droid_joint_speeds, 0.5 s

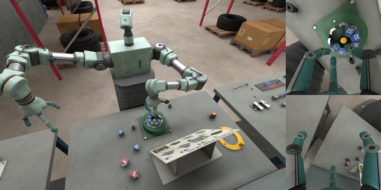R joints -14 112 21 95 -106 114 65, 385 -521 1153, 0 0 -100, 0 100 0, 142, tips 0 -82 147, 71 41 147, -71 41 147. L joints 84 23 -86 123 -133 118 60, 372 56 977, -1 3 -100, 100 0 -1, 34, tips 0 41 147, 15 -9 147, -15 -9 147. Torso joints 403. Base. Camera 860 -168 1702, -65 21 -73, 30 95 0

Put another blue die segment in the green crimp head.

[0.00, 0.00, 0.00, 0.00, 0.00, 0.00, 0.00, 0.00, 0.000, 0.000, 0.000, 0.000, 0.000, 0.000, 0.000, 0.000, 0.000, 0.04, -0.15, 0.02, -0.28, 0.02, 0.00, -0.02, 0.76, 0.000, 0.000, 0.000, 0.000, 0.000, 0.000, 0.000, 0.000, 0.000, 0.000, 0.000, 0.000, 0.000]
